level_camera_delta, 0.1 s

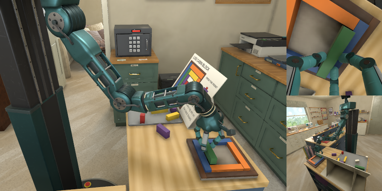R 249 528 597, 2 100 -1, -100 2 -3, 27, tips 0 -27 153, 16 9 152, -18 10 151. Base. Camera 589, 0 46 89, 100 0 0

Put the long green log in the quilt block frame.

R499508500500500500485t500504498i499497499m500497500
